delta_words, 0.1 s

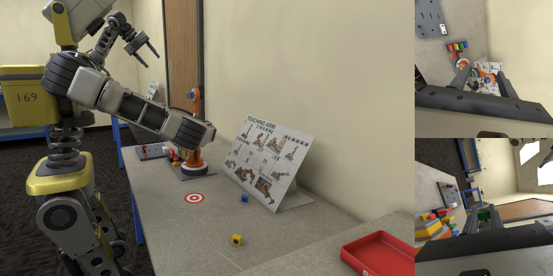R -131 247 1036, -62 0 79, 0 -100 0, 25. L -257 -22 1162, 59 77 25, 80 -61 -1, 60. Base. Camera 1242, 0 29 96, 100 1 0

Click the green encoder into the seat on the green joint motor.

R right 6 away 3 close 10 L right 0 B500500500
